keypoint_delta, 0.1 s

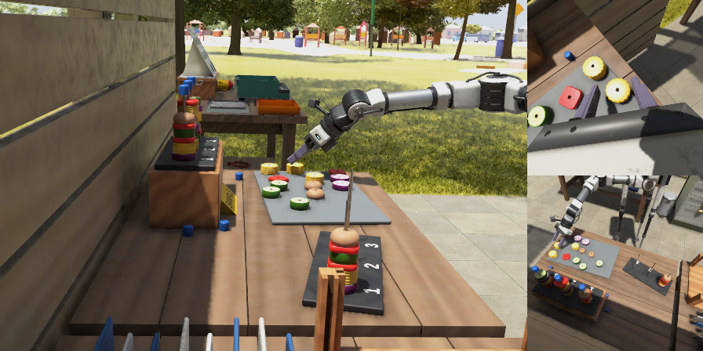R 104 347 1496, -65 71 27, 38 -1 92, 56. Base. Camera 403, 1 26 97, 100 -3 0

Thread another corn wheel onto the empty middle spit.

R500506501 B500500500
